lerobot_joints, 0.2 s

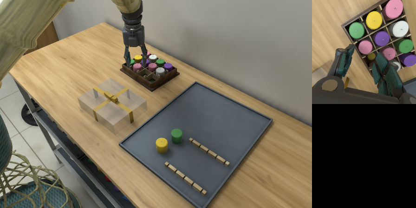R joints 132 12 39 100 -46 -53 -1, 736 -5 90, 0 1 -100, 80 -60 0, 54. Torso joints 539. Base. Camera 307 -778 675, 40 60 -69, 81 -58 -3
{"j1.pos": 131.8, "j2.pos": 12.2, "j3.pos": 38.7, "j4.pos": 99.7, "j5.pos": -45.7, "j6.pos": -53.1, "j7.pos": -0.7, "grip.pos": 48, "t1.pos": 538.9, "forward.pos": 0.0, "left.pos": 0.0, "turn_left.pos": 0.0}

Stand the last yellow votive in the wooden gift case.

{"j1.pos": 134.8, "j2.pos": 15.7, "j3.pos": 38.6, "j4.pos": 102.3, "j5.pos": -45.8, "j6.pos": -55.1, "j7.pos": -1.7, "grip.pos": 50, "t1.pos": 539.8, "forward.pos": 0.2, "left.pos": 0.1, "turn_left.pos": 0.0}
